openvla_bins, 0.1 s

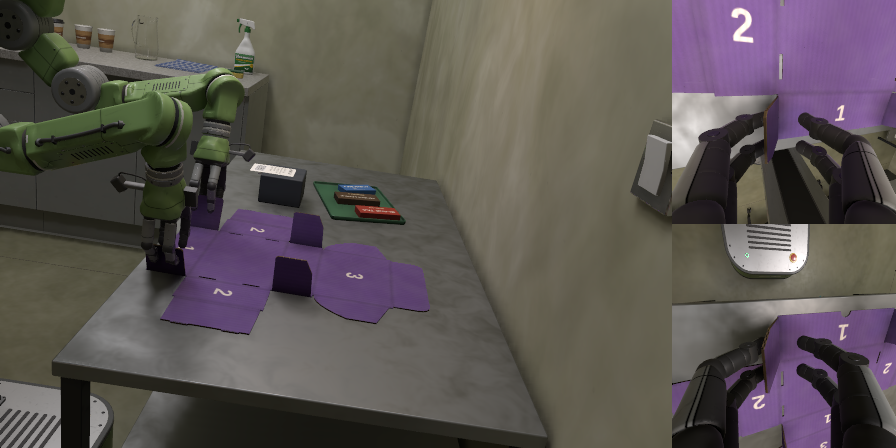R -299 43 1064, -13 80 59, 10 -58 81, 30, tips 18 -24 147, 18 23 146, -18 23 146, -18 -24 147. L -285 -41 1302, -16 99 5, -1 5 -100, 30, tips 18 23 147, 18 -23 147, -18 -24 147, -18 22 147. Base. Camera 496, 15 -93 -34

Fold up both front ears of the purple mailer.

129 126 141 128 128 128 60 128 128 128 128 128 128 128 128 128 128 128 128 127 135 116 128 128 128 60 128 128 128 128 128 128 128 128 128 128 128 128 128 128 128
